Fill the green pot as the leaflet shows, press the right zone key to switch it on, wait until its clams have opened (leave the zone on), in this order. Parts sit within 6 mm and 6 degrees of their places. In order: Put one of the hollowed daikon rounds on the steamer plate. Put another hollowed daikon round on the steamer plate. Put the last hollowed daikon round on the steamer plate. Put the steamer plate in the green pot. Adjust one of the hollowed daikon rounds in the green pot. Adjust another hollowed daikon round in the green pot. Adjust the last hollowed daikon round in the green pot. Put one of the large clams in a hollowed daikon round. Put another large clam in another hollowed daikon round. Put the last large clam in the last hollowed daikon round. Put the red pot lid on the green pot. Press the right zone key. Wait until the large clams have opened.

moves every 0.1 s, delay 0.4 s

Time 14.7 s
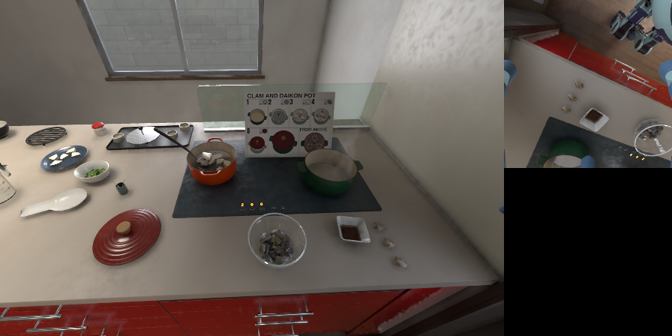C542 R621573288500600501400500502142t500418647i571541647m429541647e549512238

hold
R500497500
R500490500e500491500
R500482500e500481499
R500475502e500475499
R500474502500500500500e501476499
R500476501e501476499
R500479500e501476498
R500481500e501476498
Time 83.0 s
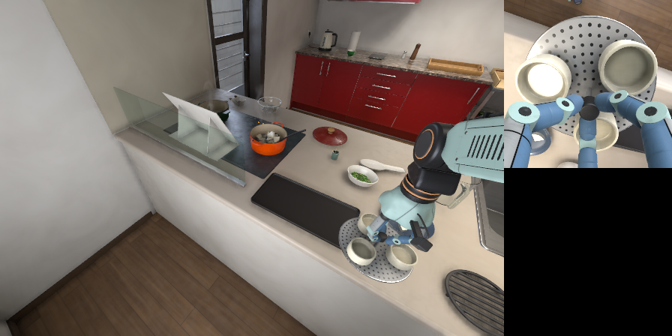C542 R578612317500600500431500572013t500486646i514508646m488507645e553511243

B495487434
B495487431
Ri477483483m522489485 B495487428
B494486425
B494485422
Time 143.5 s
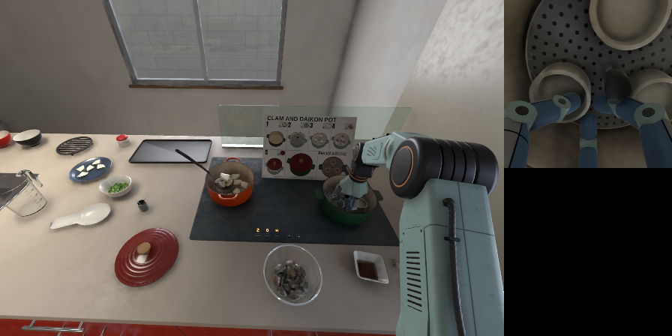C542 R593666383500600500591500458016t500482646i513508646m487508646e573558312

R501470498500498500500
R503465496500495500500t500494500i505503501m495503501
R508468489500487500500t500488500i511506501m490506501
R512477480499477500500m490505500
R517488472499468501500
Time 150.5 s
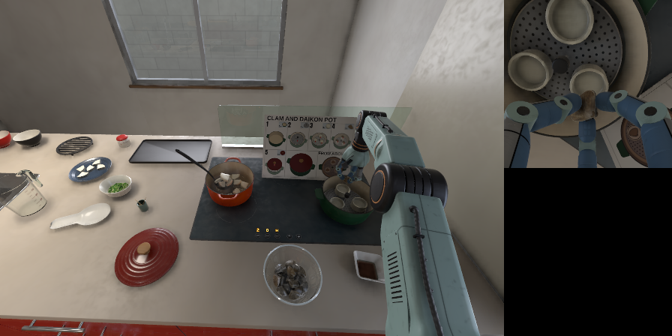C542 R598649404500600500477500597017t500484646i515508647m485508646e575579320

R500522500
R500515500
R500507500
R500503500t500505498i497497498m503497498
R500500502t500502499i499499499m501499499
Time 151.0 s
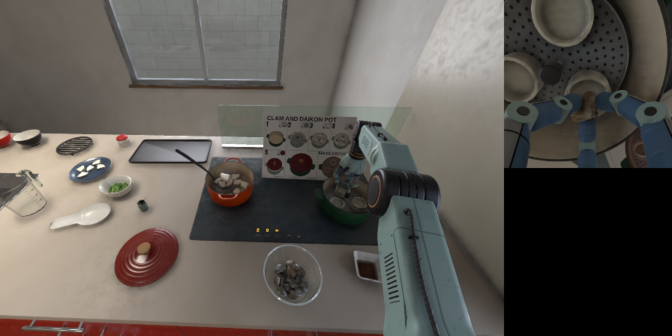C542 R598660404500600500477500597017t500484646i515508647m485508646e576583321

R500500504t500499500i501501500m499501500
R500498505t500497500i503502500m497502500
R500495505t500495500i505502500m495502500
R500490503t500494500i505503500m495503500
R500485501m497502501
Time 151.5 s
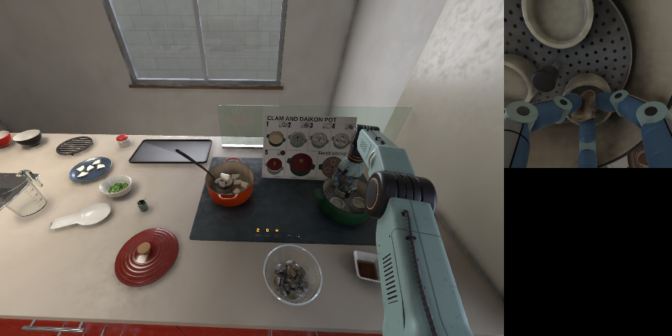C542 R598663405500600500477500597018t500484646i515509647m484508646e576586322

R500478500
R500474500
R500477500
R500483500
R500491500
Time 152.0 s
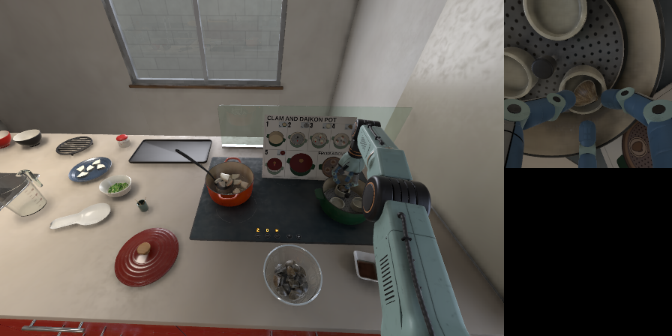C542 R598658406500600500477500597030t500477646i520512647m479511646e576590323

hold
hold
R501508500500499500500t500506500i495497500m506497500
R501515500501498500500t500501500i498499499m503499499
R501519501501497500500t500505498i493496497m507496497
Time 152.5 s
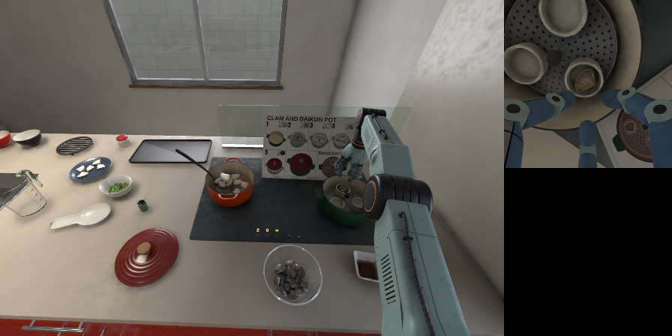C542 R598648406500600500477500597031t500477646i521512647m479512647e576589322

R501519501501496500500t500505500i496497500m505497500
R501520501500497500500t500504501i497498501m503498501
R500518501500498500500m502499501
R500516500501498500500t500503500i496498500m503499500
R500512500t500503498i496498498m504498498
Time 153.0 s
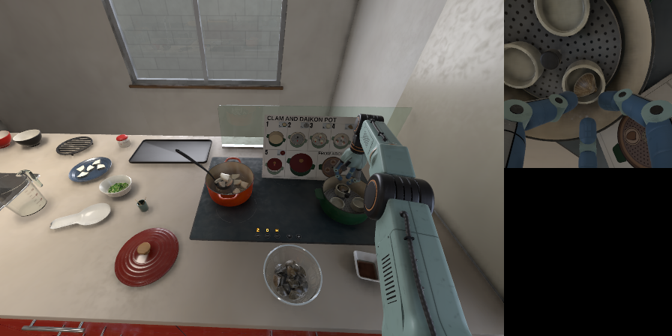C542 R598655407500600501474499597021t500481646i516509645m484509645e576588322

R500507500t500503500i497499500m502499500
Rt500503499i497498499m503498499
R499501500t500504498i495497497m505497497
R498500499499500500500t500501500i499499500m501499500
R498500499t500498501i501501501m498501501
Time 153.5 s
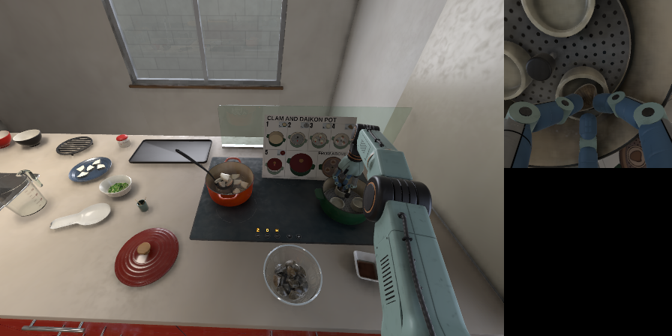C542 R598663407500600502471499596011t500486646i512507646m489507646e576590323

R498499499t500499501i501501501m499500501
R498499499t500504499i495497498m505497498
R497499499499500500500t500499501i501501501m498501501
hold
R500498500t500494501i506503502m493504502
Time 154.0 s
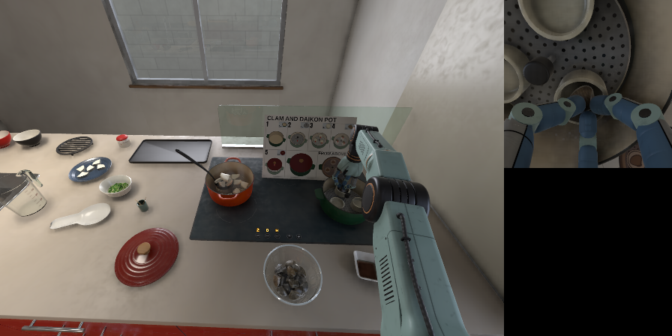C542 R598664407500600501471499596007t500488646i510506646m490506646e576591323

R500492500
R500484500m497502500
R500475500
R500471500i501501500
R500475500
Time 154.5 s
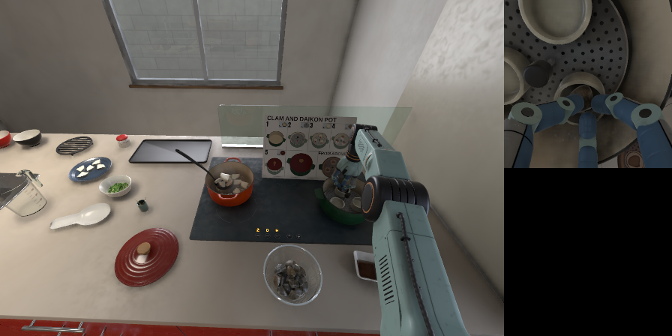C542 R597663406500600500471500596012t500486647i512507647m488507646e575590323

R500482500
R500491500
hold
R500500500
hold
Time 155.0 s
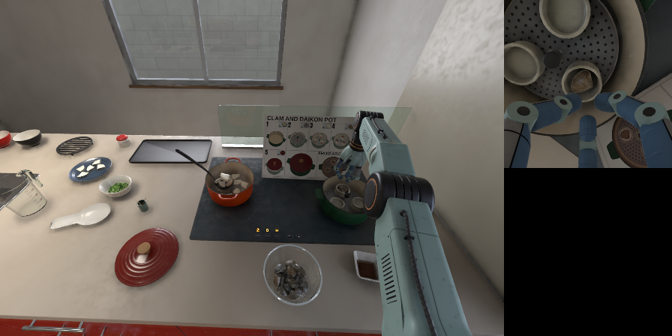C542 R597650406500600500471500596016t500484646i514508647m486508646e575586322

hold
R502500492500501500500t500494500i505503500m495503500
R505500481500502500500t500487500i511506500m489506500
R509498468500503500500
R512499457500504500500t500492500
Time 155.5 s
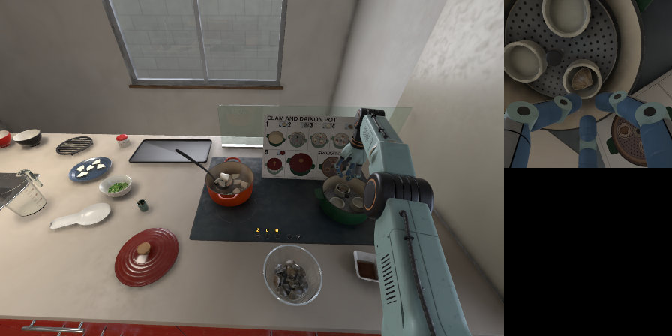C542 R597648406500600500471500596016t500484646i514508647m486508646e575587322

R514500450500505500500
R514500447500505500500
R514500446499505500500
R514500446499505500500
R514501447499505501500
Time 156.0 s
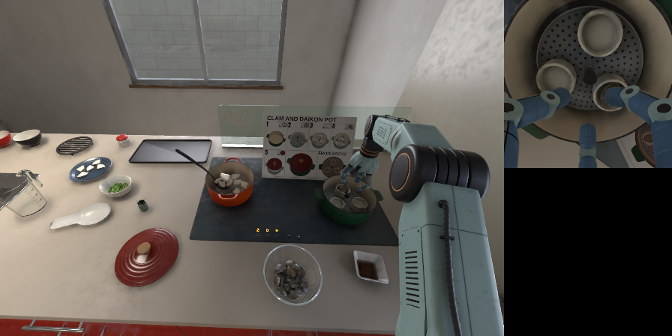C542 R601648392500600501476500597040t500471646i524514647m476514646e576563314

R514501447499506501500
R514503448499506500500
R514506448499505500500
R514510449499505500500
R515513450499505500500
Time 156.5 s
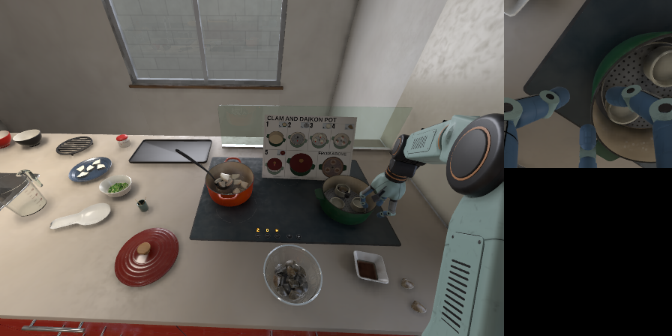C542 R610648363500600501485499599042t500471647i525514647m475514646e578541297

R514517451499505500500
R513521453499505500500
R512523456499504500500
R511523461499504500500
R508518472
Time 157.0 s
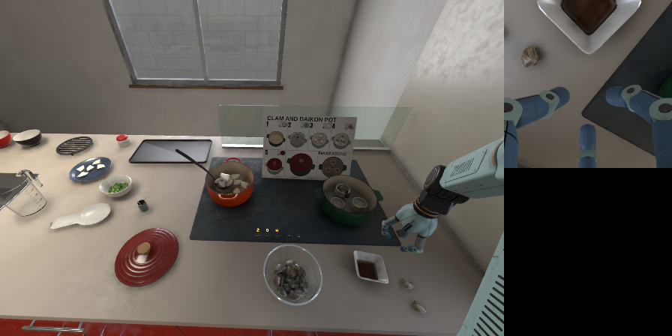C542 R618653335500600501495499600042t500471647i525514647m475514646e581531284

R505513482
R502506492500501499500
hold
hold
hold
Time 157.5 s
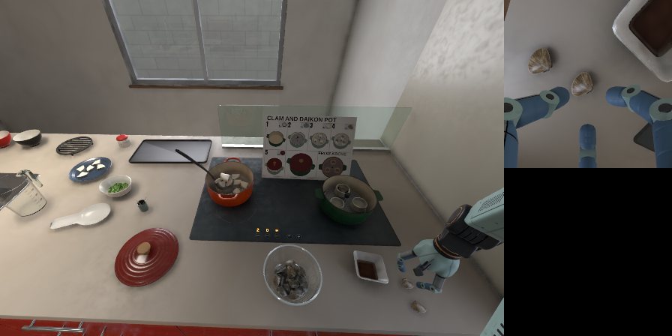C542 R623664316499600500502500600042t500471647i525514647m475514646e587531280

R501508501
R501517502
R500523502500501500500
R500524501
R500519500
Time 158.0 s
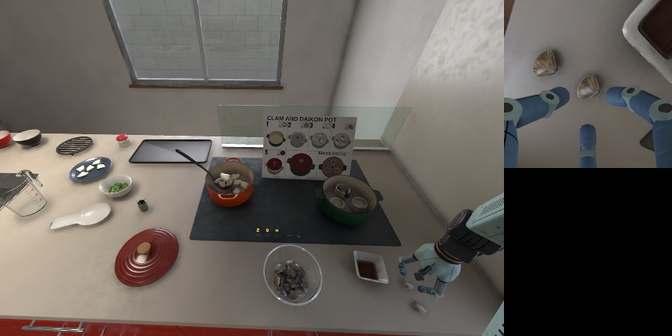C542 R624666314500600500503500600042t500471647i525514647m475514646e588531280

R500513499
R499507499
hold
R500501500
Ri501501500
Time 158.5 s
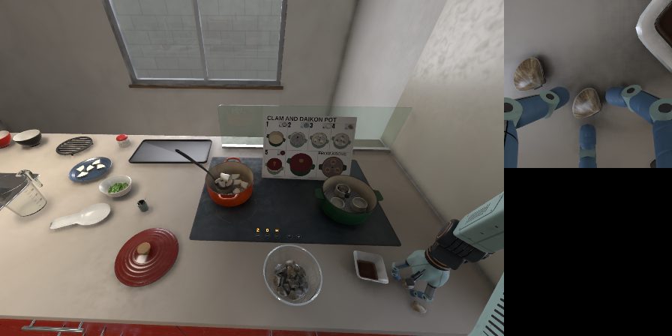C542 R624677314500600500503500600042t500471647i525514647m475514646e593538285

Rm500501500
R501501500
R501500500500499500500t500506500i496498500m504498500
R501500500t500512500i491495500m509495500
Rt500512500i490495500m509494500
Rt500511500i490494500m510494500
Rt500502499i497498499m503498499
Rt500504497i495497497m505497497
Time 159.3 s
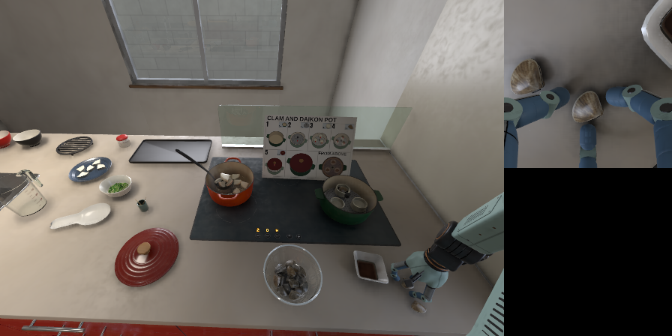C542 R624678314500600500503500600040t500472646i525514646m476514646e594539286

Rt500504497
Rt500507497i494496497m506496497
Rt500507498i495496498
hold
hold
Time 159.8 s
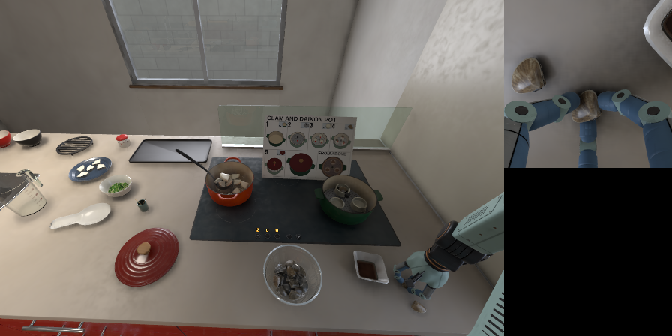C542 R624678314500600500503500600021t500482646i516510646m484509646e594539286

R500491500
R499481502
R495472509500499500500
R490468519i496495498m504496498
R483469532499498500500
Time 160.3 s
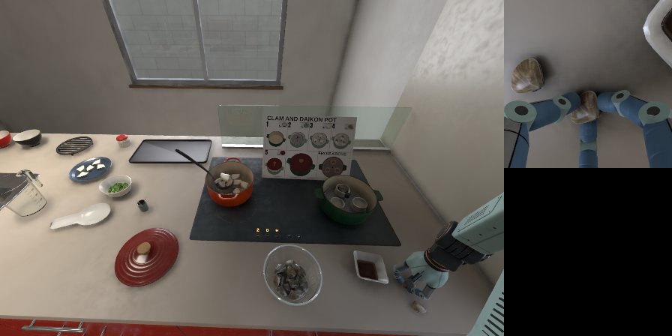C542 R624678314500600500503500600019t500483646i515509646m485509645e594539286

R478473541499497500500
R476477545500497501500
R476478546501497501500
R475480547500497500500
R474483548500497500500i497496498m502496499
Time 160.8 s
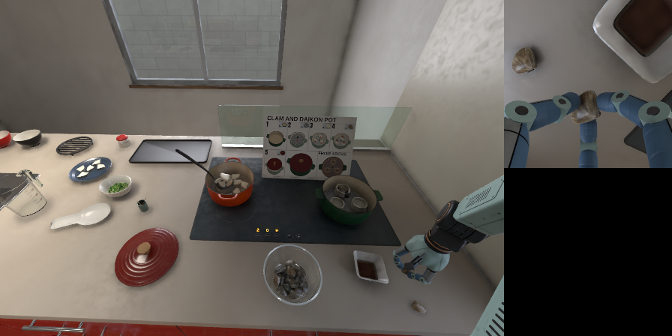C542 R621665320501600500501500600019t500483647i515509646m485509645e585532283

R474487549501496500500i496495498m503495499
R474491549501496501500i497496498m502496499
R474495550500497501500t500507497i496495498m503495498
R474498549500497500500m504496498
R475499547501497500500
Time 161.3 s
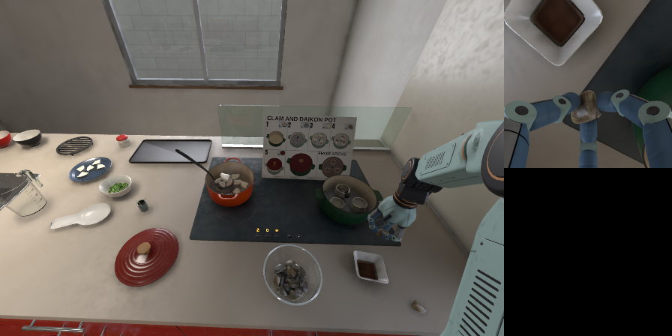C542 R607653345501600499496501600019t500482647i515509646m485509645e576533289

R476500543501497500500
R482500533
R489500522501498500500
R495500510
hold
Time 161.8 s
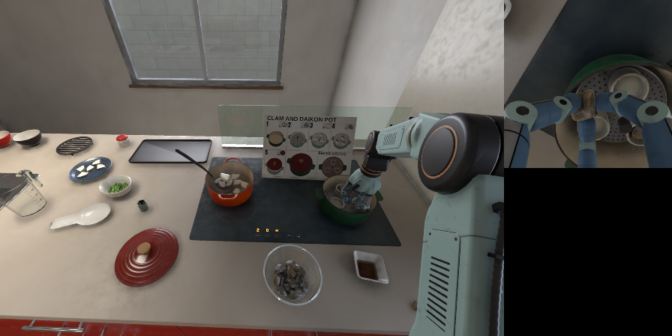C542 R593649371500600499489501599017t500484646i515508646m485508646e570543302

hold
hold
R500509500
R500518500
R499525499
